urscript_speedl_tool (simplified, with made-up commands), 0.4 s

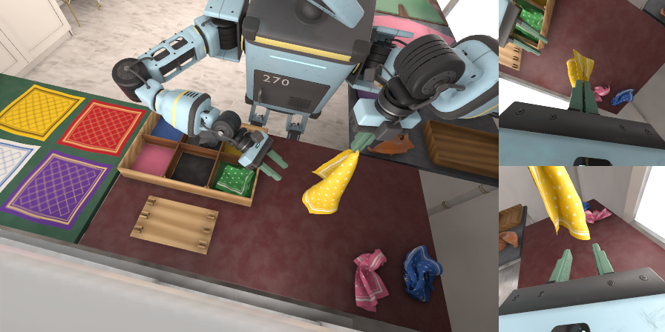R 144 584 334, 80 42 -43, -48 0 -88, 39. L 291 405 310, -1 100 1, 100 1 -1, 2. Base. Camera 793, 7 86 51, 100 -9 0

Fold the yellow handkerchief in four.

right: speedl(in_tool([0.000, 0.000, 0.000, 0.00, 0.00, 0.00]), a=5)
right: rq_move(165)
left: speedl(in_tool([0.000, 0.000, 0.000, 0.00, 0.00, 0.00]), a=5)
left: rq_move(255)
set_base([0.000, 0.000, 0.000])
